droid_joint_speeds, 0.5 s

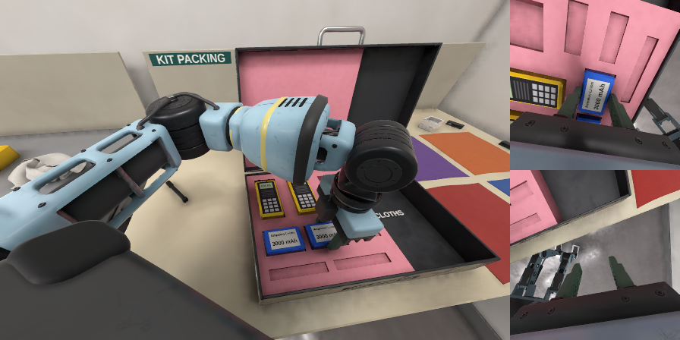R joints 128 69 -73 129 106 -106 37, 381 -306 161, 1 0 -100, 42 -91 0, 50. L joints 123 8 -86 100 92 -94 35, 427 -36 78, 0 1 -100, -84 -54 0, 49. Torso joints 341. Base. Head 25 44. Camera 210 34 424, 65 30 -70, 42 -91 0

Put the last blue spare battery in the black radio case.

[0.00, 0.00, 0.00, 0.00, 0.00, 0.00, 0.00, 0.54, 0.01, 0.00, 0.00, 0.01, -0.01, 0.00, 0.01, 0.42, 0.000, 0.000, 0.000, 0.000, 0.00, 0.00]
